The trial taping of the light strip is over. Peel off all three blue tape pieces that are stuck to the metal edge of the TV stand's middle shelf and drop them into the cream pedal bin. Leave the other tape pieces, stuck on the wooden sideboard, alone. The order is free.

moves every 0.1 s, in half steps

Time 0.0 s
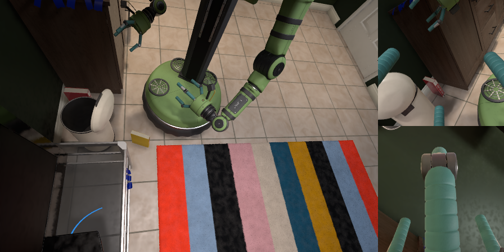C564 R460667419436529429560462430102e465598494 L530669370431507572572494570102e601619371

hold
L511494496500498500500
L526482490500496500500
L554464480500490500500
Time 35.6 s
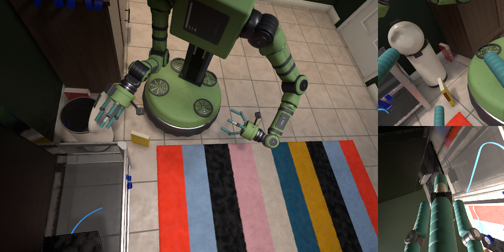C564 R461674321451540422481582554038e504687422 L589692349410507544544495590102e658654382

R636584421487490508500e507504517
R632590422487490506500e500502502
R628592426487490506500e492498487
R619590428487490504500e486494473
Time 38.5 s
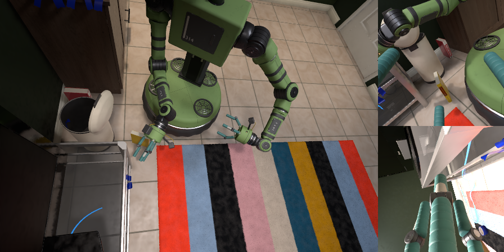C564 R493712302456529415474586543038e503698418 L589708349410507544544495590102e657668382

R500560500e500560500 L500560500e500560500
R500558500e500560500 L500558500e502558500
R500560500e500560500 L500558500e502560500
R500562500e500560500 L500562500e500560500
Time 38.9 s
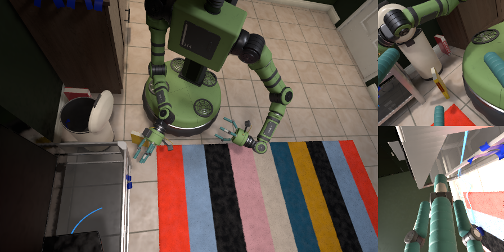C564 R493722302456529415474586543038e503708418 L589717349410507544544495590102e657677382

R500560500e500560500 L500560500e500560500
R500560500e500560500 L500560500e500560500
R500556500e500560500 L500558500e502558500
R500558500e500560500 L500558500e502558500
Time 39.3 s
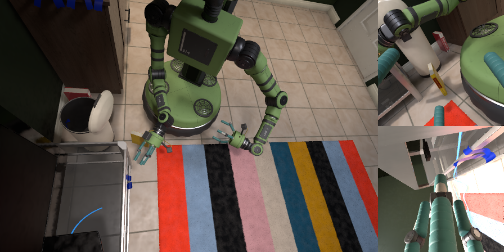C564 R493731302456529415474586543038e503717418 L589726349410507544544495590102e657686382

R500558500e500560500 L500560500e502558500
R500560500e500560500 L500560500e500560502
R500560500e500560500 L500558500e500560502
R500560500e500560500 L500560500e500560502
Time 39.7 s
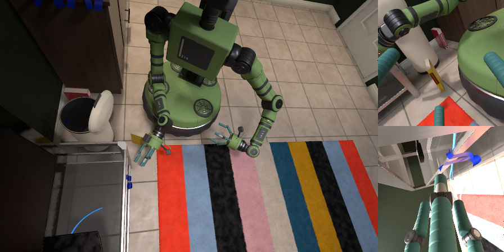C564 R493740302456529415474586543038e503726418 L589735349410507544544495590102e657695382

R500560500e500560500 L500560500e500560500
R500560500e500560500 L500562500e500560500
R500558500e500560500 L500558500e500558500
R500558500e500558500 L500558500e502558500
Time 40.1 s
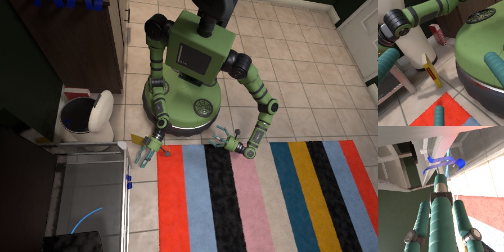C564 R493749302456529415474586543038e503735418 L589744349410507544544495590102e657704382

R500554500e500558500 L500552500e504554501
R500546500e498558498 L500546500e506550501
R500534500e498546498 L500534500e506538501
R500520500
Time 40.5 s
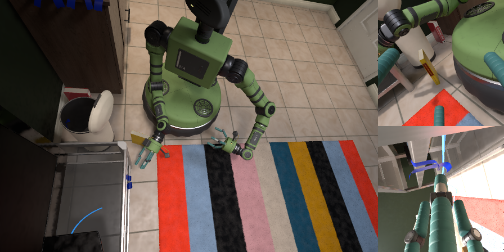C564 R493756302456529415474586543038e503744418 L589751349410507544544495590102e658712382

hold
L500504500
hold
hold
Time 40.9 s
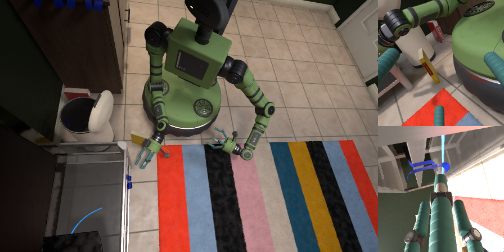C564 R493757302456529415474586543038e503745418 L589752349410507544544495590102e658713382

hold
R487504490
R473508481
R458510469
R452514460
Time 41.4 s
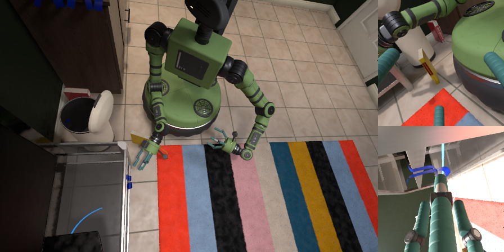C564 R490757300456529415474586543038e501745416 L589752349410507544544495590102e658714382

R457514454
R463516453
R473516457
R478514460
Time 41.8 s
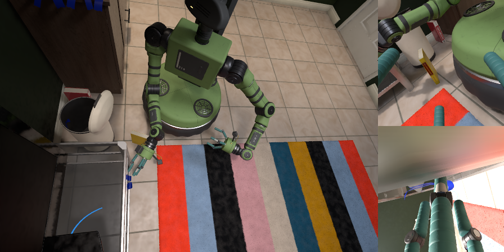C564 R485759293456529415474586543038e499742410 L589752349410507544544495590102e658714382

R479514464
R483510467
R487508478
hold
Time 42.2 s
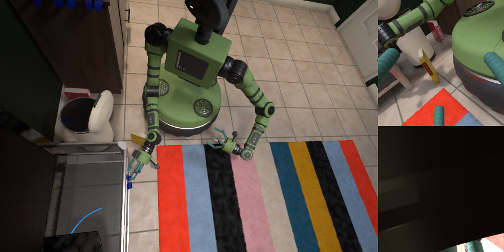C564 R482761288456529415474586543038e498739405 L589752349410507544544495590102e658714382

R497502495
R498500498500500500462
hold
hold
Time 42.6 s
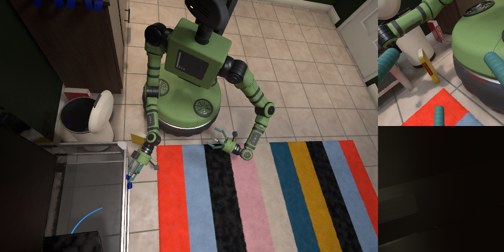C564 R481762287456529415474587543021e498739404 L589752349410507544544495590102e658714382

hold
hold
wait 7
R502504500
hold
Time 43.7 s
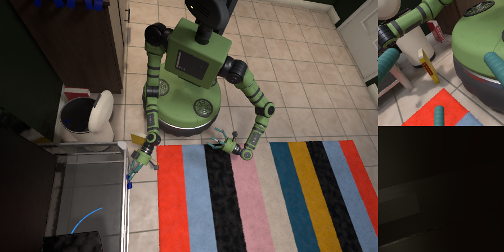C564 R481762287456529415474587543003e498739404 L589752349410507544544495590102e658714382

hold
hold
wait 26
R508500503498502486500
R515496507497506471500
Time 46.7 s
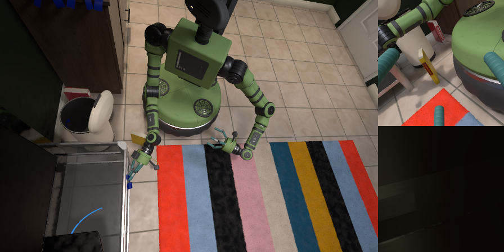C564 R482761287456529415476587542003e498739404 L589752349410507544544495590102e658714382

R521490509496512453500e513504504
R525486510495518441500e508500499
R527484508494522434500e505496493
R527482508495524430500e500494490
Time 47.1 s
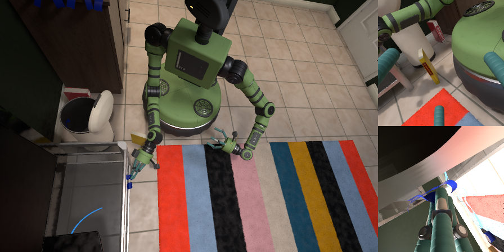C564 R485759288459539418506591541003e499739404 L589752349410507544544495590102e658714382

R527480508495524428500e502492488
R521478506497526429500e497490483
R521480506497526431500e499488482
R519476505499528431500e497486479
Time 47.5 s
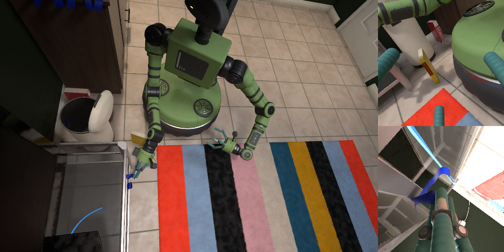C564 R488756289465552422544583535003e499738402 L589752349410507544544495590102e658714382

R523474506499530433500e502484478
R527470508499532433500e508484477
R535466510501534433500e508482475
R540464513503534434500e506480475
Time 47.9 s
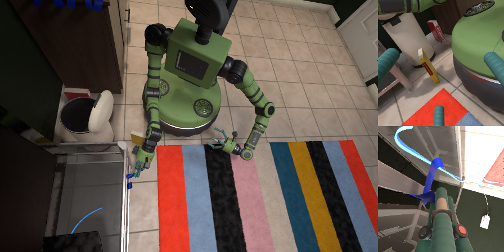C564 R489752289471561426571565526003e499735399 L589752349410507544544495590102e658714382

R544464513504530440500e510480475
R549466512504526450500e512482478
R545472509503516466500e512486486
hold
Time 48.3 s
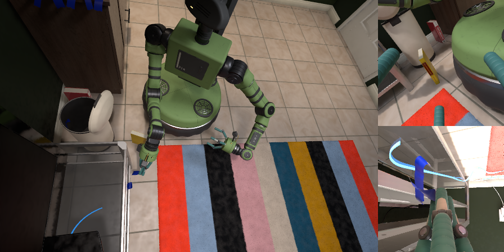C564 R496746291479570432590541514003e501732395 L589752349410507544544495590102e658714382

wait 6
R498498500
hold
hold
hold
hold
hold
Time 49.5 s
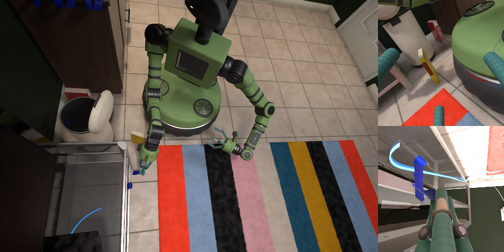C564 R496746291479571432591539513003e500731395 L589752349410507544544495590102e658714382

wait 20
R511494508501494508500
R521486518503488519500
R533472534508474540500
R537460545513462559500
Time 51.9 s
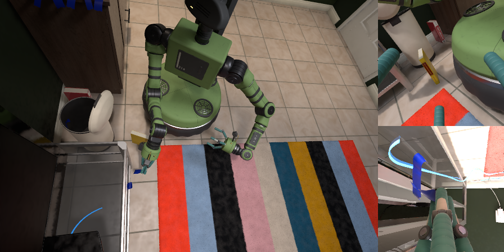C564 R498744293477570432587546519003e501732396 L589752349410507544544495590102e658714382

R534454550516450576500e470510511
R528452551519444582500e454506509
R516454551518442586500e442502505
R508456548520442588500e435498504
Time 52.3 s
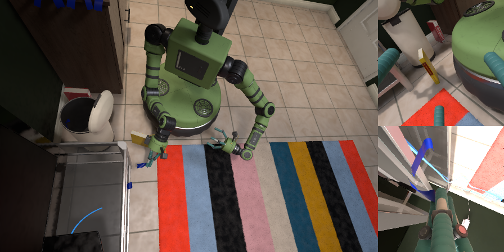C564 R503737301469564430553573543003e495734397 L589752349410507544544495590102e658714382

R503458545520442588500e428494505
R499458542520442588500e425488502
R495458542520442588500e418484503
R493458541519442584500e418480503
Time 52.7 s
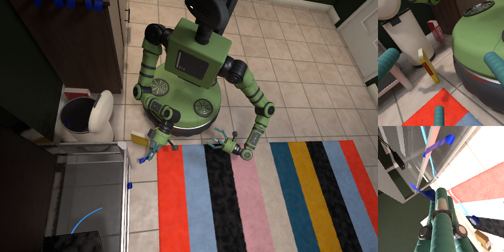C564 R503730308463555425500581559003e485732398 L589752349410507544544495590102e658714382

R492464535516450574500e426480504
R492472527513460559500e441480503
R495484517508476538500e461486502
hold
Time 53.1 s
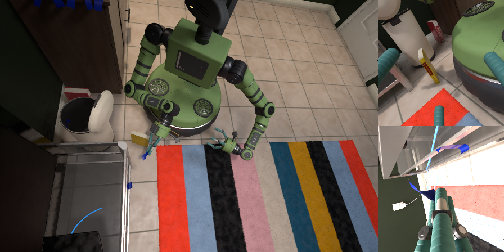C564 R502725313464547420459569559003e474730398 L589752349410507544544495590102e658714382

R499496504
hold
hold
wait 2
R500496500 L500494500
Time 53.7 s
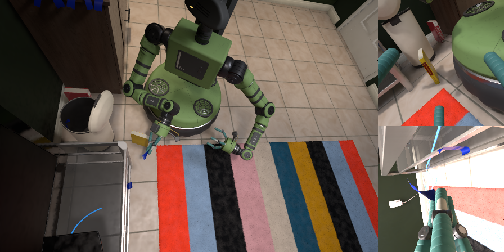C564 R502725313463547420456568559003e474729398 L589752349410507544544495590102e658714382

R500486500e498486502 L500486500e500486500
R500474500e498474502 L500474500e500472500
R500460500e498458502 L500460500e498460500
R500450500e500448502 L500450500e500448500
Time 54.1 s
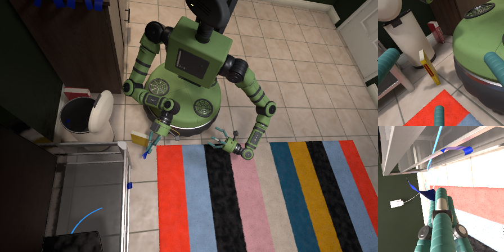C564 R502723313464547419456568559003e474726398 L589750349410507544544495590102e658710382

R500438500e500442498 L500438500e502438500
R500430500e501438496 L500430500e506432501
R500430500e501438496 L500432500e504434501
R500436500e500440498 L500436500e502438500
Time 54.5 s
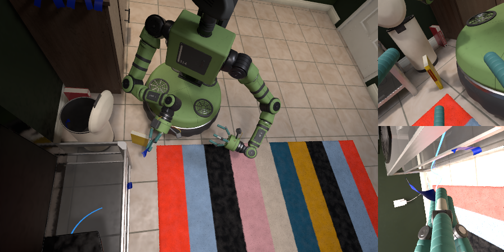C564 R502712313463547420456568559003e474717397 L589739349410507544544495590102e659701382

R500440500e500442500 L500440500e500440502
R500440500e500442500 L500440500e500440500
R500440500e500440500 L500438500e502440500
R500442500e500442500 L500440500e500442500
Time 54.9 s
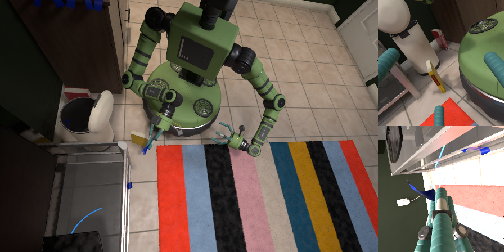C564 R502702313463547420456568559003e474708397 L589729349410507544544495590102e659692382

R500444500e498442502 L500444500e500444502
R500442500e500442500 L500442500e500442500
R500444500e500442502 L500444500e500444500
R500442500e500442500 L500442500e500442500
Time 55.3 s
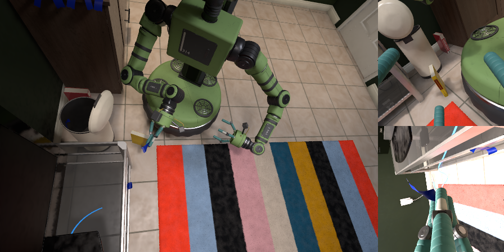C564 R502695313463547420456568559003e474699397 L589722349410507544544495590102e659683382

R500444500e500442502 L500444500e500444500
R500442500e500442500 L500442500e500442500
R500442500e500442500 L500442500e500442500
R500442500e500442500 L500442500e500442500
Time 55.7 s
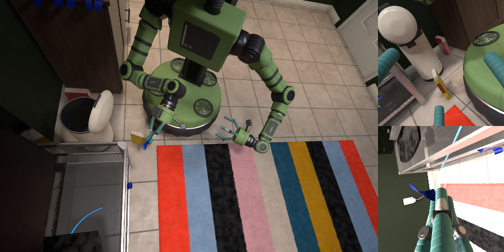C564 R502685313463547420456568559003e474690397 L589712349410507544544495590102e659674382

R500442500e500442502 L500444500e500442500
R500440500e500440500 L500442500e500440500
R500442500e500440502 L500442500e500442500
R500442500e498440500 L500440500e500440502
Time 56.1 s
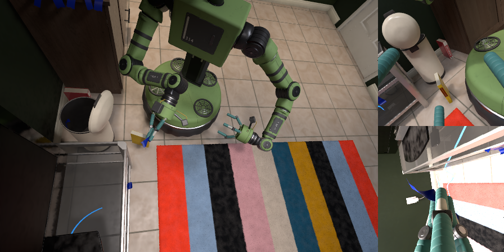C564 R502676313463547420456568559003e474681397 L589703349410507544544495590102e659665382

R500442500e498440500 L500442500e500442502
R500446500e498442502 L500446500e498444502
R500454500e499446506 L500456500e494450501
R500468500e499460506 L500468500e494464499
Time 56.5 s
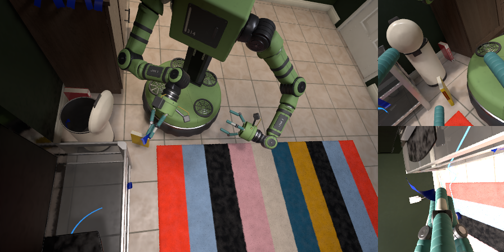C564 R502667313463547420456568559003e474672397 L589694349410507544544495590102e658656382

R500482500 L500480500
hold
hold
hold
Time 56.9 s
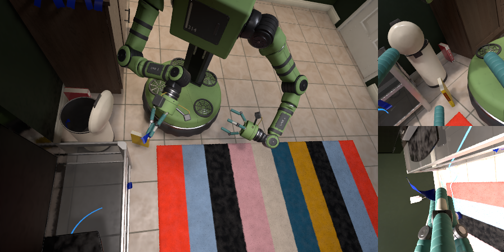C564 R502665313463547420456568559003e474669398 L589692349410507544544495590102e658654382

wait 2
L500500500
R498498500
R490496498502500500500
R476494496504500503500e497502504
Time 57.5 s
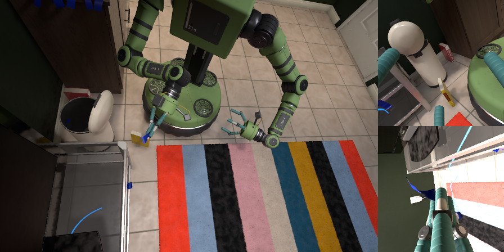C564 R502665313463547420456568559003e473669398 L589692349410507544544495590102e658654382

R460490496508500503500e497504508
R444488495510502504500e498508512
R428486496512502504500e496508513
R409486499515504505500e493508515
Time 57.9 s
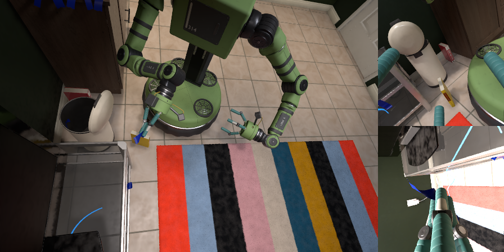C564 R495663312462550422456564562003e473670399 L589692349410507544544495590102e658654382

R392486505517504505500e493510517
R377486510521502507500e493510519
R365490519523500508500e492512523
R354492527525500508500e492512523
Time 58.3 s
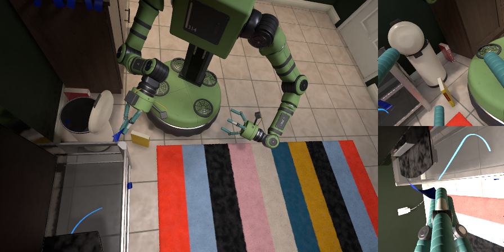C564 R477661313460556428455556569003e472671402 L589692349410507544544495590102e658654382

R346498538527498508500e492514525
R338502551527498510500e490512525
R334510564529496511500e490514527
R334514576529494511500e487512528
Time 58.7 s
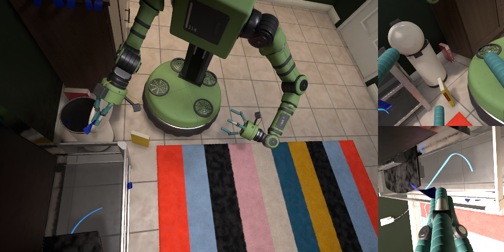C564 R453661320458564436451544575003e470673406 L589692349410507544544495590102e658654382

R336518587529492511500e487512528
R343522596529490511500e487510528
R353526606529490511500e487510528
R367528608527490510500e487510530
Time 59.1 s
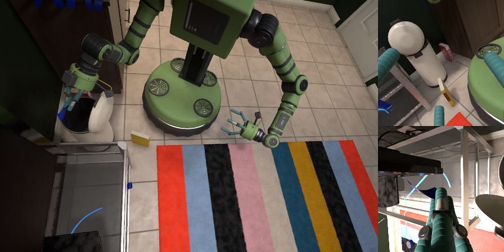C564 R431664331458570442446532578003e468675410 L589692349410507544544495590102e658654382

R381528608524490512500e489510531
R396526605523490510500e489508529
R412524595519492509500e492508525
R430520584517492507500e493506521
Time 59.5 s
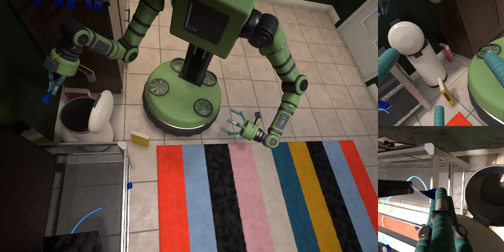C564 R411668349457575450440518578003e466676415 L589692349410507544544495590102e658654382

R446516568513494506500e495506517
R461512550509496506500e496504513
R476508533e498502510
hold
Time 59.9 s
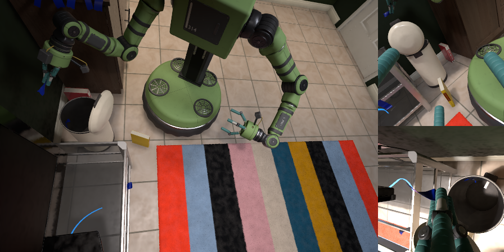C564 R404671358456576453438512577003e466677417 L589692349410507544544495590102e658654382

hold
hold
hold
R501516504505504497500
R503538507510508491500
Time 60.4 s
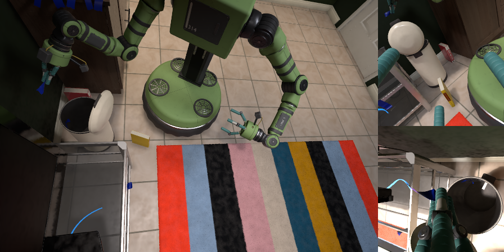C564 R403671359456576453438511577003e466677418 L589692349410507544544495590102e658654382

R504574513519516483500
R505604519528524476500
R506628525535532471500
R509642530540536468500
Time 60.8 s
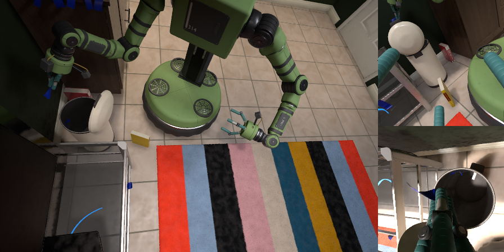C564 R404682361459584465445509583003e467678418 L589692349410507544544495590102e658654382

R511650530540538464500
R511650530540538464500
R510646528538534468500
R508638524530528475500
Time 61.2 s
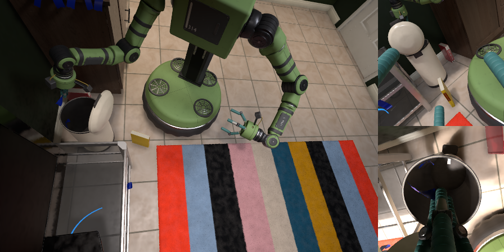C564 R405707366474596494466496594003e468677414 L589692349410507544544495590102e658654382

R505626517523520481500
R502618512514514488500
R501610508
R497606506
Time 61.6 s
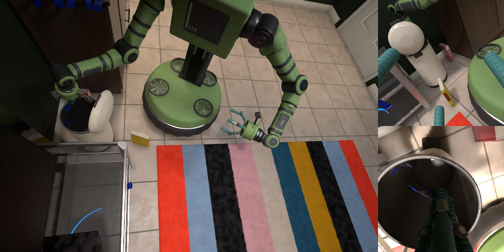C564 R406726368482598506474489596003e467675412 L589692349410507544544495590102e658654382

R497606504
R496604501
R496592499
R498576500
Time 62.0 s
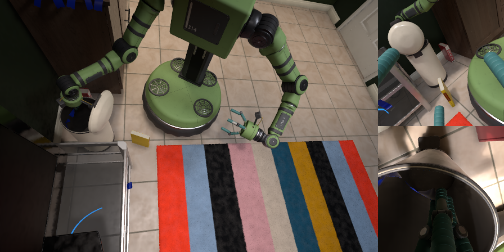C564 R405742369483598507474489596003e466674412 L589692349410507544544495590102e658654382

R500550500
hold
hold
hold
